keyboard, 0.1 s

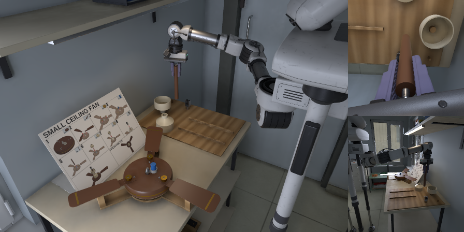R -1 560 1244, 0 100 1, -96 -1 28, 21. Base. Camera 1624, -1 55 84, 100 2 0

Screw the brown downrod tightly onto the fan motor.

> d5 r2 s27 q6 x21
